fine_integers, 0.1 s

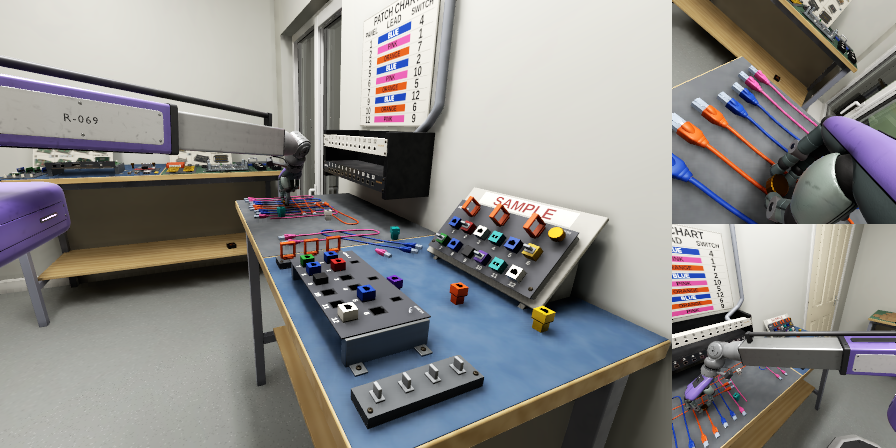R 582 643 30, 0 0 -100, -14 99 0, 14, tips 15 33 121, 24 62 123, 6 61 122, -9 31 77, -18 32 69. Base. Camera 488 -483 285, 23 93 -29, 97 -24 2
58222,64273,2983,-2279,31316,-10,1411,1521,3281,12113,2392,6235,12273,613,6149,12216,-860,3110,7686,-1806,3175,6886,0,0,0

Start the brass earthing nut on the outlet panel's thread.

58409,62766,6027,-2350,31315,49,0,1821,5878,10864,2068,4642,11741,498,4640,11465,-860,3013,7296,-1608,3141,6520,1,-4,-1
